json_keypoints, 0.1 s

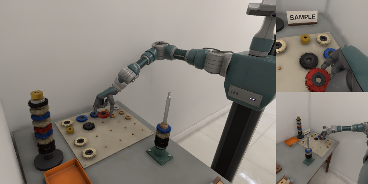R 555 -425 57, 26 32 -91, 77 -64 -1, 34, tips 15 12 124, 15 79 125, 6 44 69, -10 40 61, -21 40 55. Base. Camera 922 235 535, -60 -68 -43, -77 64 8
{"arm": {"points": [523.2, -464.1, 165.6, 534.2, -408.0, 56.7, 575.6, -442.6, 56.4], "thumb": [15.2, 12.3, 124.2], "index": [14.6, 79.0, 125.2], "middle": [6.0, 43.6, 68.8], "ring": [-9.9, 39.9, 61.2], "little": [-21.0, 40.2, 55.4]}, "base": [0.0, 0.0, 0.000]}

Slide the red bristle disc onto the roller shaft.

{"arm": {"points": [518.3, -442.5, 210.9, 534.8, -391.0, 101.9, 565.0, -416.3, 101.6], "thumb": [15.4, 21.1, 123.5], "index": [15.3, 70.5, 124.5], "middle": [6.0, 43.6, 65.8], "ring": [-9.9, 39.8, 59.0], "little": [-21.0, 40.2, 53.4]}, "base": [0.1, 0.0, 0.000]}
